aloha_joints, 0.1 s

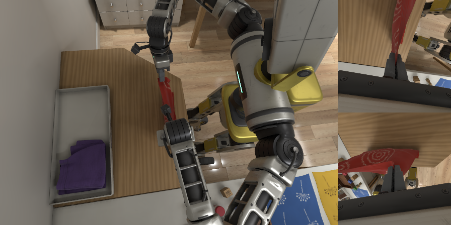R joints 94 53 -88 124 -74 76 -118, 342 -117 1036, -8 33 -94, 12 -94 -33, 3. L joints 98 49 -89 129 103 -88 -7, 314 138 1036, -7 -9 -99, -100 -6 8, 2. Torso joints 448. Base. Camera 397 251 1688, -11 -31 -94, -99 8 8
[1.704, 0.859, -1.556, 2.243, 1.800, -1.536, -0.120, 0.02, 1.645, 0.931, -1.543, 2.160, -1.298, 1.333, -2.060, 0.02, 0.448, 0.000, 0.000, 0.000]

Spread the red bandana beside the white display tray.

[1.664, 0.858, -1.574, 2.191, 1.761, -1.515, -0.175, 0.00, 1.607, 0.922, -1.555, 2.109, -1.325, 1.305, -2.105, 0.00, 0.448, 0.000, 0.000, 0.000]
